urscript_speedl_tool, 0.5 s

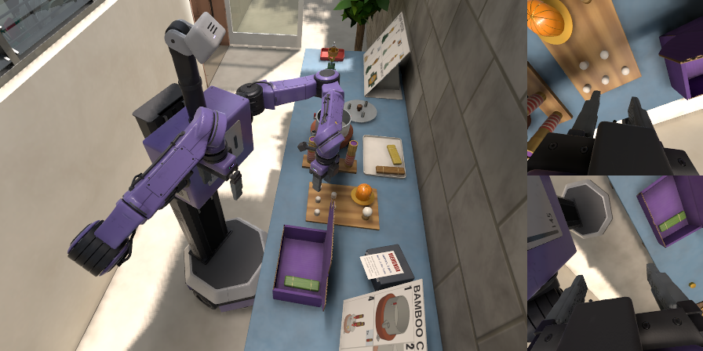R -140 668 527, 0 100 0, 84 0 -55, 94. L 167 878 693, 0 100 -1, -72 -1 -69, 45. Base. Camera 1042, -3 77 64, 100 4 0

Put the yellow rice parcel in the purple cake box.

speedl(in_tool([0.000, 0.000, 0.000, 0.00, 0.00, 0.00]), a=5) # right
rq_move(0) # right
speedl(in_tool([0.031, -0.232, 0.008, 0.01, 0.00, 0.36]), a=5) # left
rq_move(132) # left
set_base([0.000, 0.000, 0.000])
